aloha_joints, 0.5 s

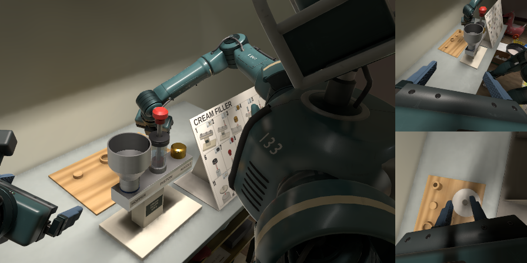R joints 93 70 -122 103 -121 84 140, 393 -496 122, -4 -54 -84, -99 14 -4, 40. L joints 52 40 -26 103 -75 87 -55, 458 120 374, 1 -83 -56, -96 15 -24, 110. Torso joints 450. Base. Camera 209 496 761, 4 -85 -52, -99 -11 10
[0.912, 0.703, -0.460, 1.794, -1.309, 1.521, -0.958, 1.00, 1.627, 1.222, -2.127, 1.794, -2.106, 1.466, 2.450, 0.36, 0.450, 0.000, 0.000, 0.000]

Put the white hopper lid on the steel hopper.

[0.911, 0.702, -0.459, 1.794, -1.309, 1.522, -0.958, 1.00, 1.513, 1.144, -2.116, 1.666, -2.074, 1.412, 2.482, 0.36, 0.450, 0.000, 0.000, 0.000]
